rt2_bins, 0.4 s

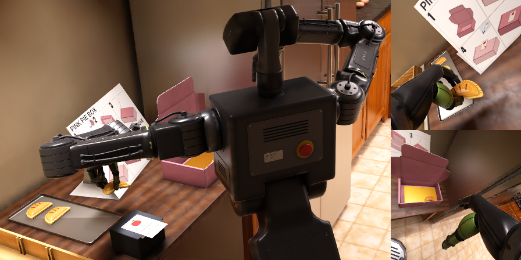R 375 -127 360, 0 0 -100, 100 0 0, 96, tips 15 -12 123, 21 106 124, 4 106 125, -13 107 122, -28 104 102. L 391 404 110, -6 -8 -100, -74 -67 9, 30, tips 15 -22 124, 24 -67 126, 6 -67 125, -10 -41 65, -21 -39 58. Base. Camera -1204 525 992, 88 -23 -41, -29 -95 -9

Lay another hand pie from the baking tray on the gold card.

0 128 128 128 128 128 128 0 128 128 128 128 128 128 128 128 128 128 128 128 128 128 128 143 39 149 122 129 122 183 128 128 128 128 128 128 128 128 128 128 128 128 128 128 128 128 128 128
